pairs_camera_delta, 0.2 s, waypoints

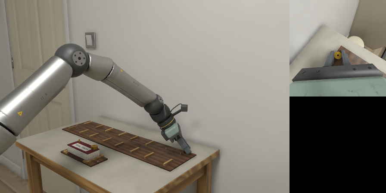R 165 203 1091, 60 79 16, -5 23 -97, 23. Base. Camera 466, -1 -97 -22

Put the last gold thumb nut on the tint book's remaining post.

position x=-4 y=-8 z=-2 grip=-23 | base forward=+0 left=+0 turn_left=+0.0
